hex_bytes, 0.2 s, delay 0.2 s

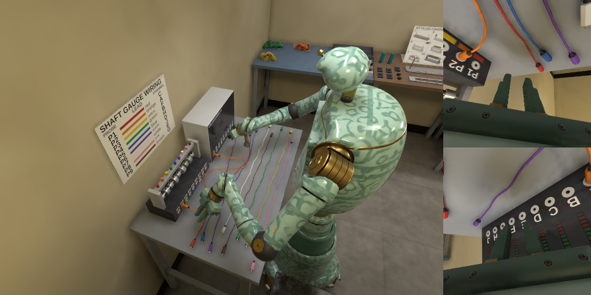R 13 921 1076, -42 74 52, -79 -2 -61, 23. L -144 927 556, -59 76 -27, 41 0 -91, 23. Base. Camera 1014, -3 68 73, 100 5 0

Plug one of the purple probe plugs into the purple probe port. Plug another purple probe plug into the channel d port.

78970B89C8CD7E38CCCB17FB8E682C70280D6A9CB2800800800
